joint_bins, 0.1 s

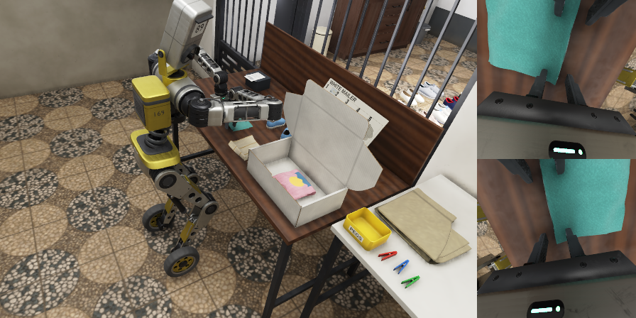R joints 87 17 -105 109 82 -67 3, 343 21 813, 0 16 -99, 100 0 0, 36. L joints 91 45 -111 122 82 -64 -13, 347 125 812, 0 -16 -99, -100 0 0, 36. Torso joints 356. Base. Camera -439 -1218 1824, 43 63 -64, 86 -51 8

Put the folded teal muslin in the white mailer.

126 128 127 127 126 129 128 83 126 128 127 127 126 129 128 84 128 128 128 128
